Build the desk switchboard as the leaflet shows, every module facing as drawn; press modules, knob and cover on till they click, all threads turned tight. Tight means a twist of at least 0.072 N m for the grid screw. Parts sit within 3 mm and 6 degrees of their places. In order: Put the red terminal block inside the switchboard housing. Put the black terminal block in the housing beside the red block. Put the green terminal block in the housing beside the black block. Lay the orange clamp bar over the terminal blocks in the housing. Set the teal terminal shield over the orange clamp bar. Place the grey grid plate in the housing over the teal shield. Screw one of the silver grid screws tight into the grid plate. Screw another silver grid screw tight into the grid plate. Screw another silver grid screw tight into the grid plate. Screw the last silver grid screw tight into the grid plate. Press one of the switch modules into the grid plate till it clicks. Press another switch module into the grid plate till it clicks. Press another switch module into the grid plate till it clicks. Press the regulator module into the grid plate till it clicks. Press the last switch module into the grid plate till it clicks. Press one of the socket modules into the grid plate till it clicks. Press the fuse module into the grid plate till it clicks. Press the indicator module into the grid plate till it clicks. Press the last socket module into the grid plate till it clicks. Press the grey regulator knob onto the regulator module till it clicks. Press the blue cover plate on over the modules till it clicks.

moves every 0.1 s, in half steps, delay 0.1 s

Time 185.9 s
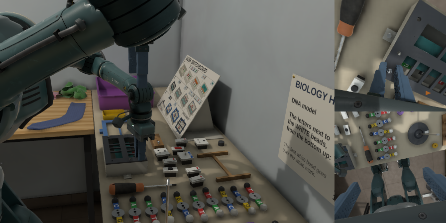C520 R488548420500600500523500403110e493504346 L484629480499600499442500581015e434563534

L502500499500382500500
L502500499500382500500
L500500500500382500500
L500500500500384500500
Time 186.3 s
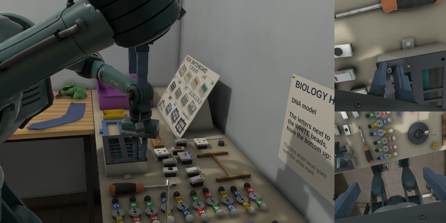C520 R488548420500600500523500403110e493504346 L484630480499600500400499505015e433566534

L500500500502384499500
L500500500502382499500
L500500500500382500500
L502500499500382500500
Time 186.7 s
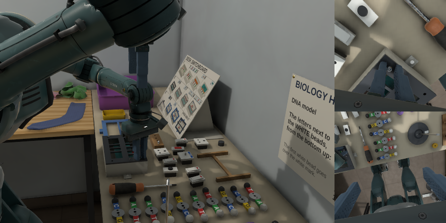C520 R488548420500600500523500403110e493504346 L484630481499600500434500425015e431570533

L500500500500384500500
L500500500500384500500e496512495
L500500500500382500500
L500500500501382502500
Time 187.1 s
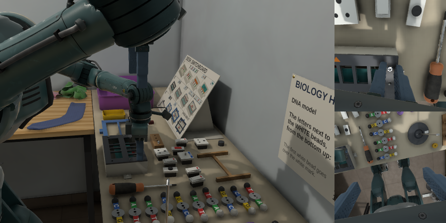C520 R488548420500600500523500403110e493504346 L484630481499600500517500401015e430574532

L500500500501382502500
L500500500500382500500
L500500500500384500500
L500500500501384502500
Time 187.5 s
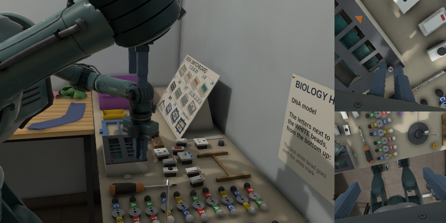C520 R488548420500600500523500403110e493504346 L484630481499600500588501452015e429579530

L502500499502382501500
L502500499502390499500
L500500500500432500500
hold
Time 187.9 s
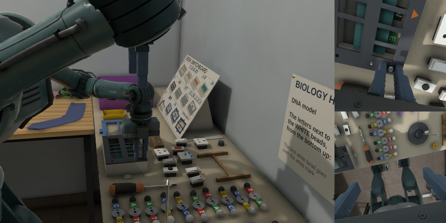C520 R488548420500600500523500403110e493504346 L484630481499600500593501536015e427584527

L500500500500498500500
hold
L500500500500500500485
hold
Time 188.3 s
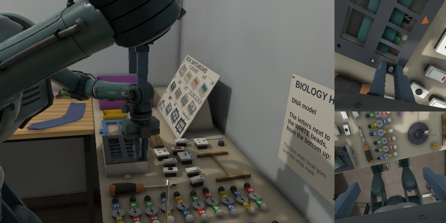C520 R488548420500600500523500403110e493504346 L484630480499600500589501545015e427585526

hold
hold
L498500501500508500500
L498500501500550500500
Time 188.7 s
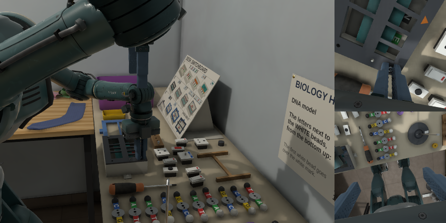C520 R488548420500600500523500403110e493504346 L484630481499600500589501546008e427585526

L498500501500594500500
L498500501500614500500
L498500501500618500500
L498500501500618500500
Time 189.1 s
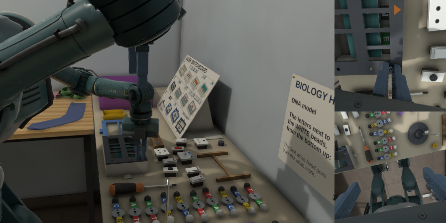C520 R488548420500600500523500403110e493504346 L484630481499600500599501488008e428581528

L498500501500618500500
L498500501500618500500
L498500501500616500500
L498500499500616500500
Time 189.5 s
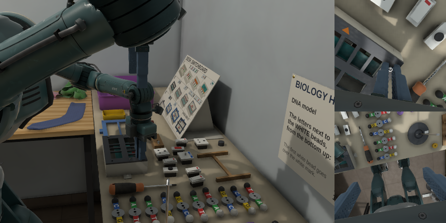C520 R488548420500600500523500403110e493504346 L484630481499600500552501415008e430576531

L499502498498618501500
L499502498498618501500
L498502499498618501500
L498502499498618501500
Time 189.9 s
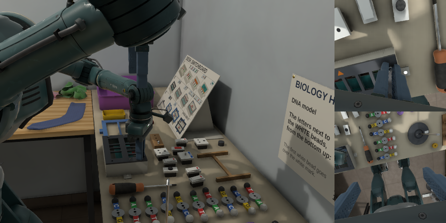C520 R488548420500600500523500403110e493504346 L484629481499600501467500406008e431572532

L498502499498618501500
L497502497498618501500
L497502497498618501500
L497502497498618501500e508478506
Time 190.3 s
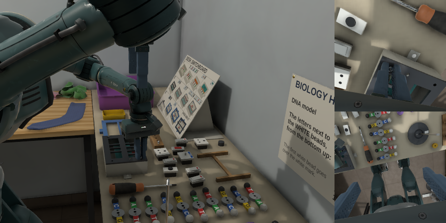C520 R488548420500600500523500403110e493504346 L485629481499600500405500468008e432568533

L497502497498618501500
L495502497498618501500
L495502497498618501500
L495502497501618502500
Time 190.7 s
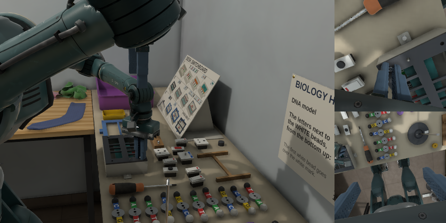C520 R488548420500600500523500403110e493504346 L485629481500600500416500554008e433564534

L495502497501616502500
L493502498499616502500
L493502498499618502500
L493502498499618502500
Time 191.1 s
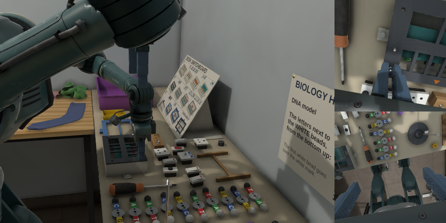C520 R488548420500600500523500403110e493504346 L485629481500600500489500599008e435561535

L494502500501610502500
L494502500501568502500
L494502500501524502500
hold
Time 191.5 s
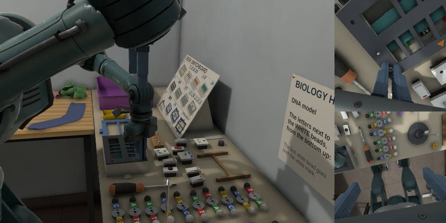C520 R488548420500600500523500403110e493504346 L485629481500600500559500581008e436559535

hold
L494502500501498502510
L494502500501498502507
hold
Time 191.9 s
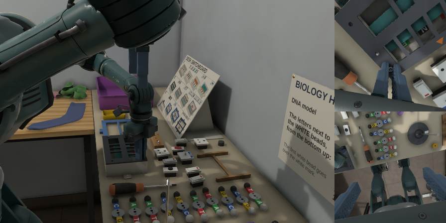C520 R488548420500600500523500403110e493504346 L485630481499600500560500580010e436559535

hold
L501500502501492502500
L500500500501450502500
L499500498500406500500
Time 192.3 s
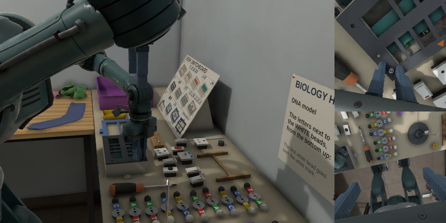C520 R488548420500600500523500403110e493504346 L484629481499600500558501581015e436559535

L500500500500386500500
L501500502500382500500e496508499
L502500501502382499500
L502500499502382499500
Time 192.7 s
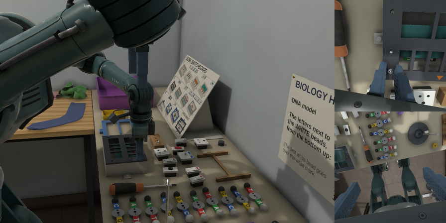C520 R488548420500600500523500403110e493504346 L484630481498600500483500598015e435562535

L499500498500384500500
L500500500500384500500
L500500500500382500500
L500500500500382500500
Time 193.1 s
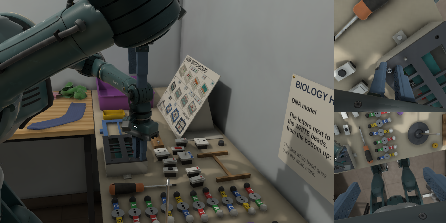C520 R488548420500600500523500403110e493504346 L484630480499600500412499548015e433565534

L500500500500382500500
L500500500502382499500
L502500499502384499500
L502500499500384500500
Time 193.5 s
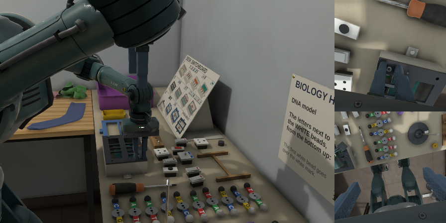C520 R488548420500600500523500403110e493504346 L484630481499600500408499461015e432568533

L500500500500382500500e497510497
L500500500500382500500
L500500500500382500500
L500500500501382502500
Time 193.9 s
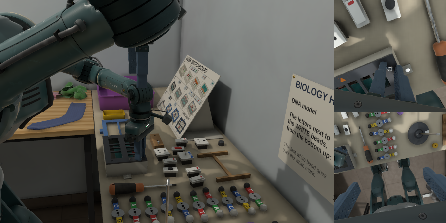C520 R488548420500600500523500403110e493504346 L484629481499600500473500404015e431571533

L500500500501384502500
L500500500502384499500
L500500500502382499500
L500500500500382500500
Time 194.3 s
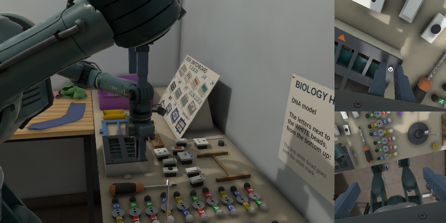C520 R488548420500600500523500403110e493504346 L484630481499600500558501418015e430576531

L502500499500382500500
L500500500500382500500
L500500500500384500500
L500500500500392500500
